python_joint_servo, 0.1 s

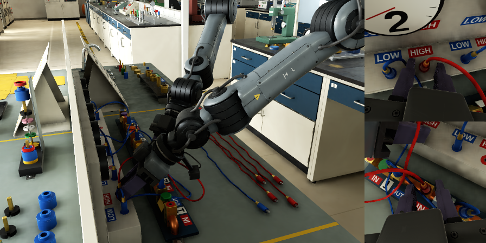R joints -1 -4 -50 61 10 -18 1, 365 127 76, 54 46 -71, 65 -76 0, 32. L joints -9 9 -7 72 -14 -16 2, 459 210 74, 67 -24 -70, -34 -94 0, 32. Torso joints 738. Base. Camera 535 837 493, -29 -87 -39, -95 32 0
right.servo_j([-0.022, -0.064, -0.868, 1.066, 0.168, -0.312, 0.023])
right.gripper.move(0.032)
left.servo_j([-0.155, 0.163, -0.124, 1.265, -0.247, -0.282, 0.032])
left.gripper.move(0.032)
torso.move(0.738)
base.move(0.000, 0.000, 0.000)

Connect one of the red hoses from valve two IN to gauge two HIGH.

right.servo_j([-0.026, -0.062, -0.870, 1.070, 0.170, -0.312, 0.022])
left.servo_j([-0.160, 0.164, -0.123, 1.269, -0.248, -0.280, 0.033])
